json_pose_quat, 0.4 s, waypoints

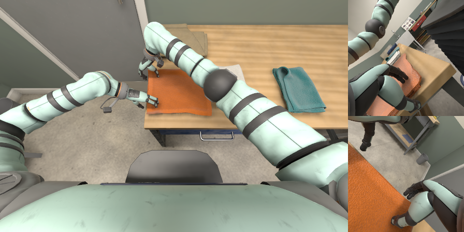R 558 116 812, 0 -24 -97, 0 97 -24, 53, tips 13 7 105, 18 72 106, 3 72 105. L 392 114 814, 0 -25 -97, -1 97 -25, 54, tips 13 -6 105, 18 -73 106, 3 -73 105. Base. Head 0 57. Camera 157 2 1284, 37 0 -93, 0 -100 0
{"right": {"position": [0.558, 0.116, 0.812], "rotation": [0.001, 0.000, -0.993, 0.121], "gripper": 0.053, "thumb": [0.013, 0.007, 0.105], "index": [0.018, 0.072, 0.106], "middle": [0.003, 0.072, 0.105]}, "left": {"position": [0.392, 0.114, 0.814], "rotation": [0.001, -0.003, 0.992, -0.127], "gripper": 0.054, "thumb": [0.013, -0.006, 0.105], "index": [0.018, -0.073, 0.106], "middle": [0.003, -0.073, 0.105]}, "base": [0.000, 0.000, 0.000], "head": [0.000, 1.000]}

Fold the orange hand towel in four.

{"right": {"position": [0.557, 0.115, 0.808], "gripper": 0.054}, "left": {"position": [0.392, 0.114, 0.809], "gripper": 0.055, "index": [0.018, -0.072, 0.106], "middle": [0.003, -0.072, 0.105]}, "head": [-0.002, 0.999]}
